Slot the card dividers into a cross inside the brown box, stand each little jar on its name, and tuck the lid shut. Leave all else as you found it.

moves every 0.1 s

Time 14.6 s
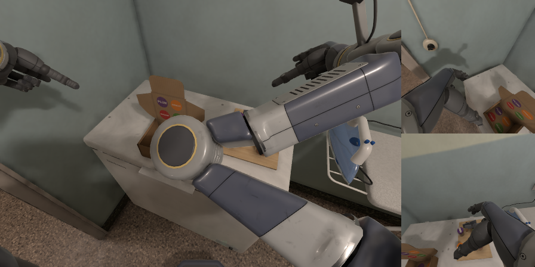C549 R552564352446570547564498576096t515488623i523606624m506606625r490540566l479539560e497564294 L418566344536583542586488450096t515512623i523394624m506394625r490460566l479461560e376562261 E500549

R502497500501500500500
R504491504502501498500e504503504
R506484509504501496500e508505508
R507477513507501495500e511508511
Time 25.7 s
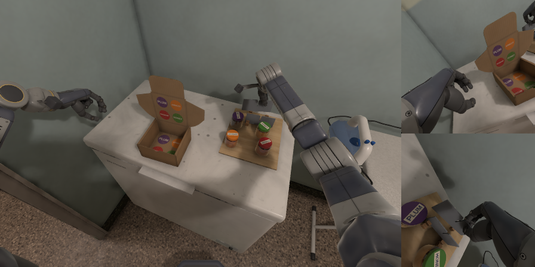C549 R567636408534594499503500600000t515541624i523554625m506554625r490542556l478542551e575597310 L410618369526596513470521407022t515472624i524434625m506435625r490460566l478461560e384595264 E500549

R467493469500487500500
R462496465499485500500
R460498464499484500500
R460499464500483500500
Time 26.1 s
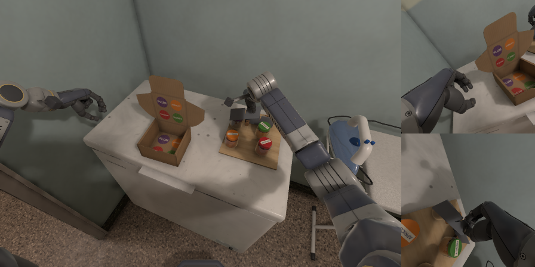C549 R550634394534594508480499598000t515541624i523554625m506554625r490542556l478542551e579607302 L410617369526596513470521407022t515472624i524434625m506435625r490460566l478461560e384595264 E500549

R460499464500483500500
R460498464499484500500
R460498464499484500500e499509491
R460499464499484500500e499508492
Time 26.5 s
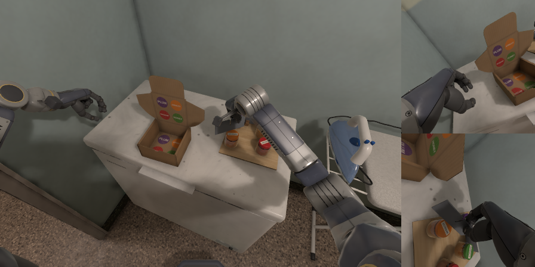C549 R533633378531594516456500590000t515541624i523554625m506554625r490542556l478542551e579614296 L410618370526596513470521407022t515472624i524434625m506435625r490460566l478461560e384595264 E500549

R461499465499484500500e497508494
R461498466499484501500e495507496
R460498470500484501500e493504499
R459498477500484500500
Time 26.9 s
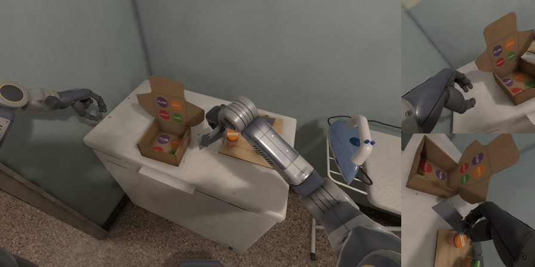C549 R515633365526594523436500577000t515541624i523554625m506554625r490542556l478542551e577617294 L410617370526596513470521407022t515472624i524434625m506435625r490460566l478461560e384595264 E500549

R457498492499484500500
R455499505500485500500
R455500513500485501500
R454499517500484501500t502518493i498490496r500501500
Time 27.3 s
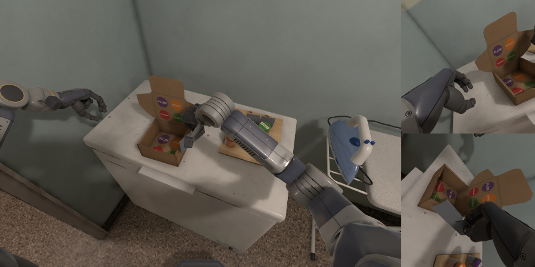C549 R494633367521594527419501559000t515541624i523554625m506554625r490542556l478542551e569613301 L410618370526596513470521407022t515472624i524434625m506435625r490460566l478461560e384595264 E500549

R454498518500484501500
R454499517500485501500
R456499517501485501500
R459499516501486501500e470477515
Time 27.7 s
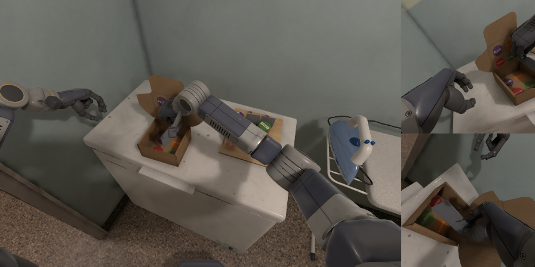C549 R473633375514594531408501539000t515541624i524554625m506554625r490543556l478542551e556604309 L410618369526596513470521407022t515472624i524434625m506435625r490460566l478461560e384595264 E500549

R470499512501489501500
R482498508501493501500
R493499504
R499499500
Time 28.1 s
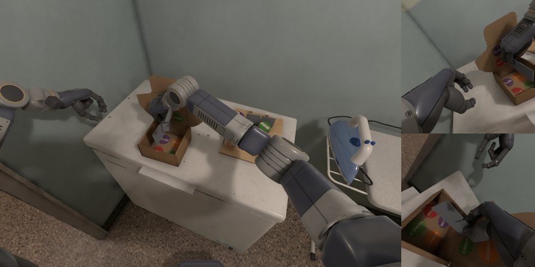C549 R466633378511594533405500530000t515541624i524554625m506554625r490543556l478542551e548598312 L410618369526596513470521407022t515472624i524434625m506435625r490460566l478461560e385595264 E500549

hold
hold
R502500499500500500500
hold
R502502499500499502500
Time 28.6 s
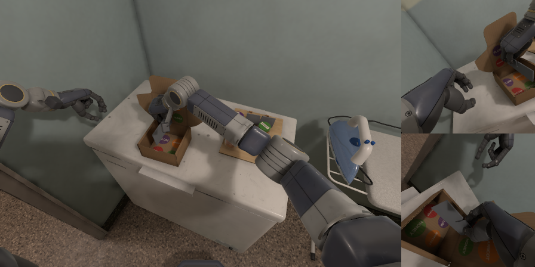C549 R466633378510594533405500530000t515541624i524554625m506554625r490543556l478542551e548598312 L410618369526596513470521407022t515472624i524434625m506435625r490460566l478461560e384595264 E500549

R503506499501497504500
R504515499502497505500
R503526499502498505500
R502533499501498503500
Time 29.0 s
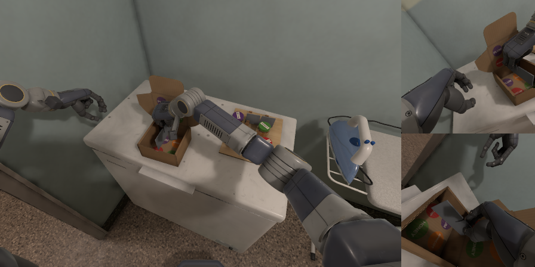C549 R466642378502594535404493526000t515541624i524554625m506554625r490543556l478542551e551604309 L410617369526596513470521407022t515472624i524434625m506435625r490460566l478461560e384595264 E500549

R502536499
R501532499
R501523499
R501514498
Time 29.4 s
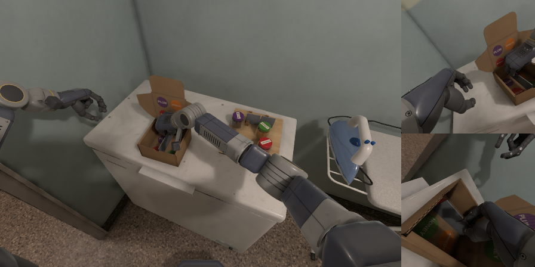C549 R466654379502594535404492526000t515541624i524554625m506554625r490543556l478542551e550608306 L410618369526596513470521407022t515472624i524434625m506435625r490460566l478461560e384595264 E500549

R501509498
R501505499
hold
Rt501509497i499495498m500495498
Rt501500500i500501500m500499500
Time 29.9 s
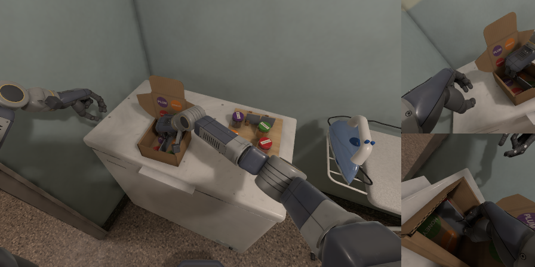C549 R466656379502594535404492526000t515540624i524554625m506554625r490543556l478542551e549609305 L410618370526596513470521407022t515472624i524434625m506435625r490460566l478461560e384595264 E500549

Rt500499500i500502500m500502500
Rt500498500i500503500m500503500
Rt500497500i500504500m500504500
Rt500492500i500506500m500507500r500499502l500499501
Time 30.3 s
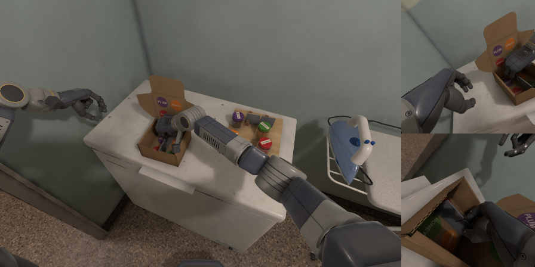C549 R466656379502594535404492526005t515537624i524558625m506558625r490543556l478542551e549609305 L410618370526596513470521407022t515472624i524434625m506435625r490460566l478461560e384595264 E500549

Rr500500504l501497503
Rr500499503l501498505
Ri500502500r500498506
Rl500500502
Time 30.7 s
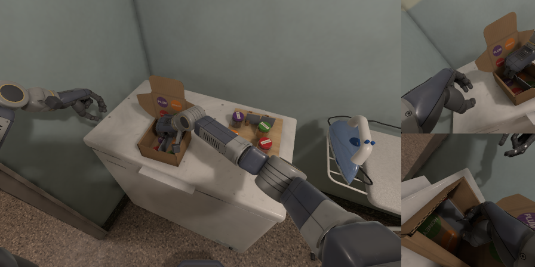C549 R466656379502594535404492526016t515531624i524562625m506563625r490541562l479539556e549609305 L410618369526596513470521407022t515472624i524434625m506435625r490460566l478461560e384595264 E500549

Rr500500503l500500502
Rr500500502
Rr500500502l500500502
hold
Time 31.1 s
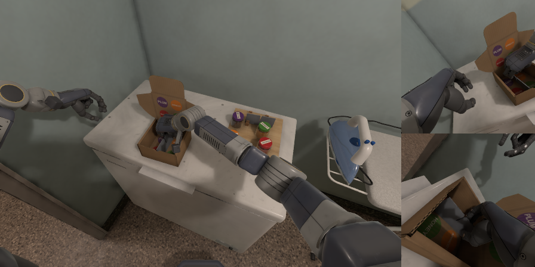C549 R466656379502594535404492526017t515531624i524563625m506563625r490541565l478539558e549609305 L410618369526596513470521407022t515472624i524434625m506435625r490460566l478461560e384595264 E500549

Rr500500501l500500502
hold
hold
hold
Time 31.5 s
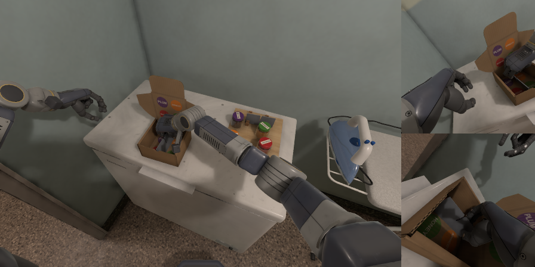C549 R466656379502594535404492526017t515531624i524563625m506563625r490541566l478539559e549609305 L410618369526596513470521407022t515472624i524434625m506435625r490460566l478461560e384595264 E500549

R501498498
R501493498
R502487499
R504479498500501500500
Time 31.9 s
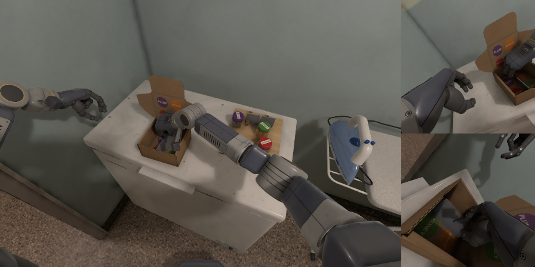C549 R467652379502594535404492526017t515531624i524563625m506563625r490541566l478539559e550609306 L410618369526596513470521407022t515472624i524434625m506435625r490460566l478461560e384595264 E500549

R508474494500503500500
R518476488500507500500t501505499i500498500m500498499e519502499
R529482482500512499500t501500500i500501500m501500500
R537487477500515499500t500504499i500498499m500498499
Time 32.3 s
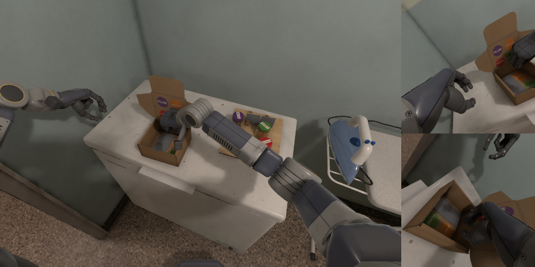C549 R476643373507593535408493538014t516533624i524563625m506562625r490541566l478539559e558610304 L410618369526596513470521407022t515472624i524434625m506435625r490460566l478461560e384595264 E500549

R542490474499517499500t500498500i500499500m500500501
R544491473499518498500
R543492473499518498500t500498501i500500501
R543493476499519498500
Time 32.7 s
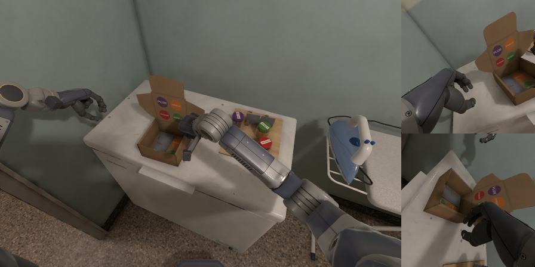C549 R495639362517594531422494562015t515532624i524562626m506562626r490541566l478539559e568620294 L410617370526596513470521407022t515472624i524434625m506435625r490460566l478461560e384595264 E500549

R544494482499519498500
R544497495499518498500e511506488
R544500510499518497500
R543503521499518497500
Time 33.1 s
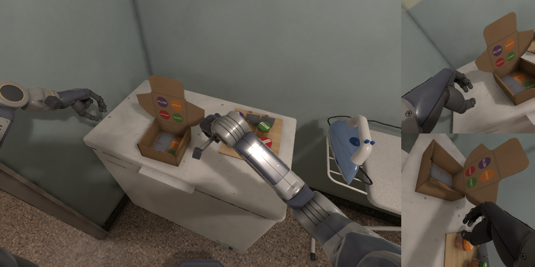C549 R514638363528593523442497581015t515532625i524561626m506562626r490541566l478539559e573623288 L410617370526596513470521407022t515472624i524434625m506435625r490460566l478461560e384595265 E500549

R542505528500518498500
R543506530500519498500
R543505530500518498500
R543505530500518498500
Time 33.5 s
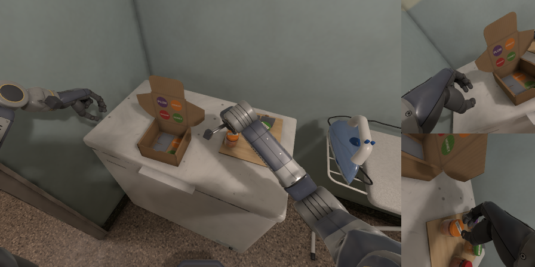C549 R533641376536592514467499594015t515532625i524562626m506562626r490541566l478539559e574621290 L410617370526596513470521407022t515472624i524434625m506435625r490460566l478461560e384595264 E500549

R543504530500518498500e503486515
R542505530500518499500e503484516
R543505530500518499500
R543505530500518498500
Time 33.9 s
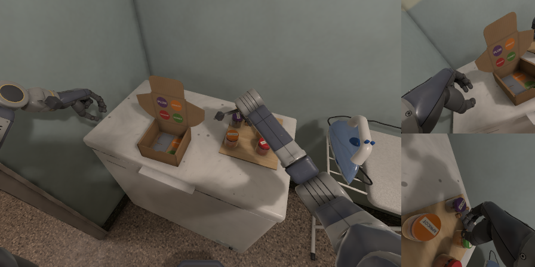C549 R552644390540592502494500600015t515532625i524562626m506562626r490541566l478539559e575615297 L410618370526596513470521407022t515472624i524434625m506435625r490460566l478461560e384595264 E500549

R542504530500518498500
R541504529501517498500
R538504527501516499500
R530503520500512499500
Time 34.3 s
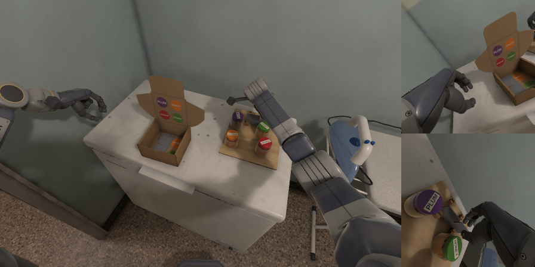C549 R569646402541591491520501598015t515532625i524562626m506562626r490541566l478539559e571605306 L410618369526596513470521407022t515472624i524434625m506435625r490460566l478461560e384595264 E500549

R519501512500508499500
R509500505
hold
R501499499501500500500
hold
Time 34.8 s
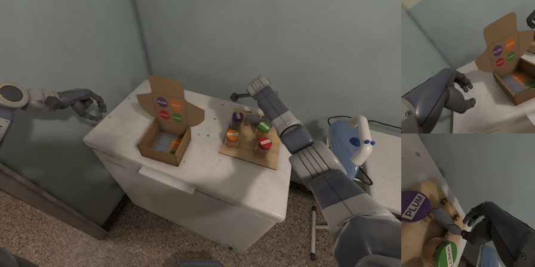C549 R572646405541591489525500597015t515532625i524562626m506562626r490541566l478539559e569601309 L410618369526596513470521407022t515472624i524434625m506435625r490460566l478461560e384595264 E500549

hold
R500500498
hold
R501502498
R500506497
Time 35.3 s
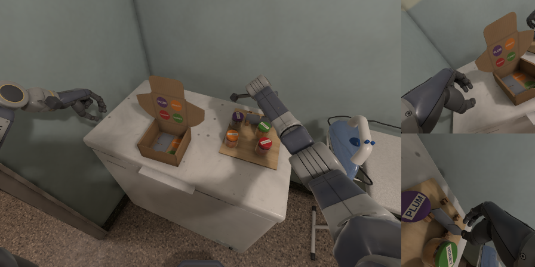C549 R572646405541591489525500597015t515532625i524562626m506562626r490541566l478539559e569601309 L410618369526596513470521407022t515472624i524434625m506435625r490460566l478461560e384595264 E500549

R500511497
R500516497
R500516498
R501512498
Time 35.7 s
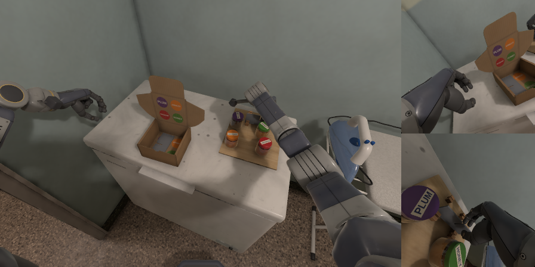C549 R572653404541591489525500597015t515532625i524562626m506562626r490541566l478539559e568603308 L410618369526596513470521407022t515472624i524434625m506435625r490460566l478461560e384595264 E500549

R501507499
hold
hold
Rt500505500i500495500m500495500
